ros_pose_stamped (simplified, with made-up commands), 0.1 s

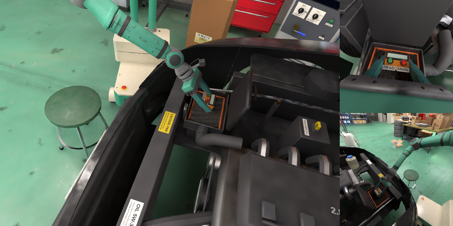R 556 382 661, 19 68 -71, 96 -27 0, 79. Camera 1214 136 1379, -63 7 -77, 0 100 9
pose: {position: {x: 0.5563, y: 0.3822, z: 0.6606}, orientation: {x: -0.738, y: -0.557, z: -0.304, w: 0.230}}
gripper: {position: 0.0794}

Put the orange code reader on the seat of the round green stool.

pose: {position: {x: 0.5537, y: 0.3683, z: 0.7050}, orientation: {x: -0.743, y: -0.550, z: -0.307, w: 0.227}}
gripper: {position: 0.0660}
